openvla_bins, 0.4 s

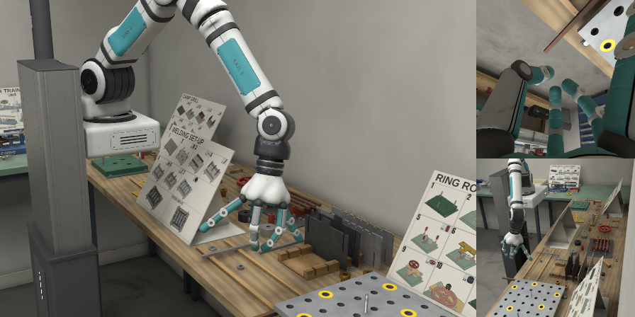R 43 180 1130, -15 99 5, 31 10 -95, 18, tips 0 -17 146, 110 -36 132, 10 14 146, -10 14 146, -113 -37 129. Base. Camera 654, 1 -96 -27

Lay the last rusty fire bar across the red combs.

130 132 132 163 102 102 28 128 128 128 128 128 128 128 128 128 128 128 128 128 128 128 128 128 128
